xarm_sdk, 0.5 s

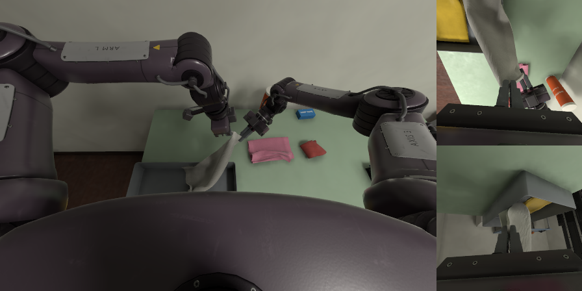R 461 -102 194, -46 68 -57, -83 -56 1, 3. L 409 -36 330, 6 -29 -95, 100 0 7, 2. Base. Head 0 62. Camera 122 -1 770, 46 0 -89, 0 -100 0
right.set_servo_cartesian([461.4, -101.8, 193.8, 179.2, 55.2, -56.6])
right.set_gripper_position(24)
left.set_servo_cartesian([409.3, -36.4, 330.3, 176.0, 16.8, 88.9])
left.set_gripper_position(18)
base.move(0.0, 0.0, 0.0)
head.move(0.0, 62.0)

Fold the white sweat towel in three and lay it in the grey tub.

right.set_servo_cartesian([445.1, -79.6, 221.2, 179.2, 44.3, -65.9])
right.set_gripper_position(1)
left.set_servo_cartesian([400.3, 28.3, 331.2, 176.4, 14.4, 89.1])
left.set_gripper_position(0)
base.move(0.1, -0.2, 0.0)
